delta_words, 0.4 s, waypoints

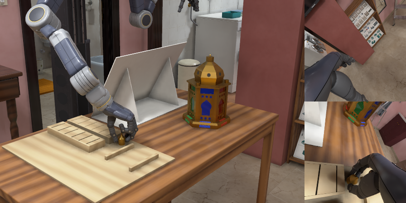R -97 521 1136, -1 100 0, 95 1 32, 21, tips 15 28 125, 24 64 126, 6 64 126, -10 40 66, -22 39 60. L 196 198 2073, 0 100 0, -85 0 -53, 96, tips 15 12 123, 21 -106 124, 4 -106 125, -13 -107 122, -28 -104 102. Base. Camera 553, 0 33 94, 100 -1 0

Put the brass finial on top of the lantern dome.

R right 3 up 14 away 1 tipaway 0 close 18t502519494i499492498m500492497r500500495l502500495 L right 0 B500500500
